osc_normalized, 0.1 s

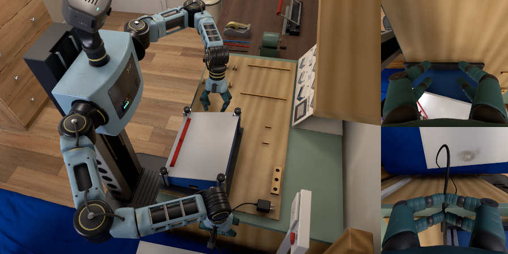R 510 -319 839, 1 5 -100, -100 1 -1, 0, tips 19 -5 109, 19 6 108, -19 7 107, -19 -7 108. L 397 136 892, -1 -25 -97, 100 -1 0, 49, tips 19 33 131, 19 -33 131, -19 -33 131, -19 33 131. Base. Camera 588 -627 1793, -23 56 -79, 96 27 -9

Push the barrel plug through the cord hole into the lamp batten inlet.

[-0.127, 0.006, -0.011, 0.016, -0.004, 0.000, 1.00, 0.000, 0.000, 0.000, 0.000, 0.000, 0.000, 0.000, 0.000, 0.000, 0.000, 0.000, 0.000, -0.002, -0.001, -0.015, 0.000, 0.000, 0.000, 0.11, 0.000, 0.000, 0.000, 0.000, 0.000, 0.000, 0.000, 0.000, 0.000, 0.000, 0.000, 0.000, 0.000, 0.000, 0.000]
